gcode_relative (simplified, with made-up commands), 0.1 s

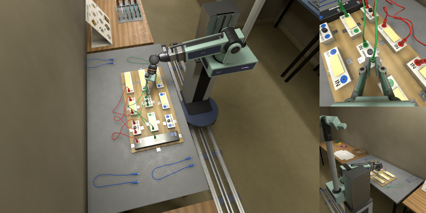R 145 -582 84, 61 -36 -70, -51 -86 0, 12. Base. Camera 881 -663 1096, -50 12 -86, 22 98 0

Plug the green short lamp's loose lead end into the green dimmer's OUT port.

G91 G1 X0.2 Y-0.3 Z0.0 A0.0 B0.0 C0.0 S0.0
